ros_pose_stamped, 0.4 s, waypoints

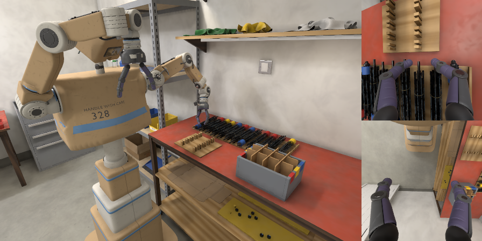R 283 34 1268, 0 0 -100, 0 100 0, 126, tips 0 -74 146, 0 74 147. L 83 617 886, 29 -43 -86, -95 -2 -31, 39, tips 0 28 146, 0 -28 146. Base. Camera 950 -339 1447, -69 61 -39, 67 74 -4
right_pose: {position: {x: 0.2829, y: 0.0338, z: 1.2685}, orientation: {x: 0.000, y: -1.000, z: 0.001, w: 0.001}}
right_gripper: {position: 0.1261}
right_thumb: {thumb_x: 0.0000, thumb_y: -0.0744, thumb_z: 0.1461}
right_index: {index_x: 0.0000, index_y: 0.0736, index_z: 0.1467}
left_pose: {position: {x: 0.0828, y: 0.6173, z: 0.8856}, orientation: {x: 0.663, y: -0.699, z: 0.263, w: 0.044}}
left_gripper: {position: 0.0395}
left_thumb: {thumb_x: 0.0000, thumb_y: 0.0283, thumb_z: 0.1456}
left_index: {index_x: 0.0000, index_y: -0.0278, index_z: 0.1462}
base: {forward: 0.0000, left: 0.0000, turn_left: 0.000}

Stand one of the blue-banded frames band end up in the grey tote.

right_pose: {position: {x: 0.2811, y: 0.0331, z: 1.2690}, orientation: {x: 0.000, y: -1.000, z: 0.001, w: 0.001}}
left_pose: {position: {x: 0.0815, y: 0.6168, z: 0.8861}, orientation: {x: 0.663, y: -0.699, z: 0.263, w: 0.043}}
left_gripper: {position: 0.0398}
left_thumb: {thumb_x: 0.0000, thumb_y: 0.0283, thumb_z: 0.1454}
left_index: {index_x: 0.0000, index_y: -0.0288, index_z: 0.1461}
base: {forward: -0.0646, left: 0.0322, turn_left: 0.000}
